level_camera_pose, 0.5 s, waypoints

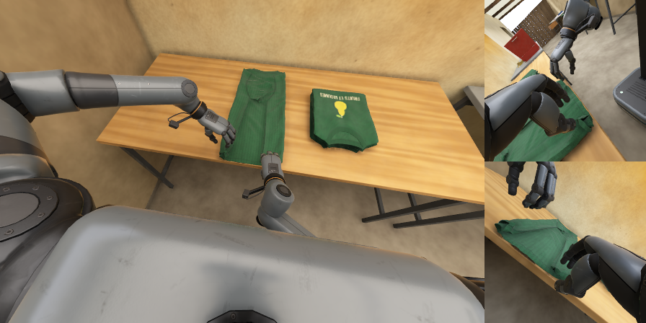R 90 582 286, 2 93 37, 6 -37 93, 35, tips 16 21 123, 26 72 125, 6 73 125, -15 73 121. L -83 529 368, 8 100 -3, -95 9 29, 35, tips 16 -21 123, 26 -73 125, 6 -73 124, -15 -73 121. Base. Head 9 62. Camera 642, 0 88 47, 100 0 0
R523646322502593537506463593035t500500500i500500500m500500500r500500500 L479632342508600497405509529035t500500500i500500500m500500500r500500500 B500500500 E500500

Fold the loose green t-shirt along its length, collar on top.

R533640317494597525479474594035 Li500499500m500499500
